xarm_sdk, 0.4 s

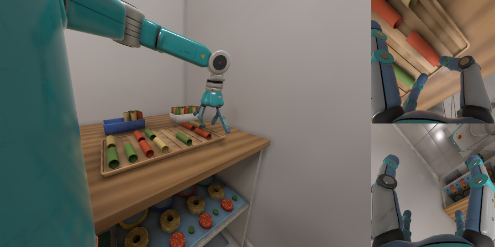R 451 -178 347, 0 0 -100, 0 100 0, 126, tips 0 -73 123, 72 0 123, 0 72 123, -72 0 123. L 504 374 74, 2 13 -99, 99 -12 1, 32, tips 0 23 123, 92 0 113, 0 -23 123, -93 0 111. Base. Head 50 17. Camera 138 72 218, 61 74 -30, 77 -64 0
right.set_servo_cartesian([450.7, -178.2, 346.9, 180.0, -0.1, -180.0])
right.set_gripper_position(850)
right.move_thumb(0.0, -72.6, 123.2)
right.move_index(72.4, 0.0, 123.3)
right.move_middle(0.0, 72.4, 123.3)
right.move_ring(-72.4, 0.0, 123.3)
left.set_servo_cartesian([503.7, 373.5, 74.3, 179.5, -7.7, 83.2])
left.set_gripper_position(216)
left.move_thumb(0.0, 22.8, 122.7)
left.move_index(91.6, 0.0, 112.5)
left.move_middle(0.0, -22.6, 122.6)
left.move_ring(-93.5, 0.0, 111.0)
base.move(0.0, 0.0, 0.0)
head.move(50.4, 17.2)

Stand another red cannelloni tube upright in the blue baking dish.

right.set_servo_cartesian([450.6, -178.0, 346.9, 180.0, 0.0, -180.0])
right.move_thumb(0.0, -72.5, 123.2)
right.move_index(72.3, 0.0, 123.3)
right.move_middle(0.0, 72.3, 123.3)
left.set_servo_cartesian([503.1, 375.4, 30.9, 179.5, -7.7, 83.2])
left.set_gripper_position(169)
left.move_thumb(0.0, 18.8, 122.7)
left.move_index(96.0, 0.0, 108.2)
left.move_middle(0.0, -18.6, 122.6)
left.move_ring(-96.0, 0.0, 108.5)
base.move(-0.1, 0.0, 0.0)
head.move(50.3, 17.1)
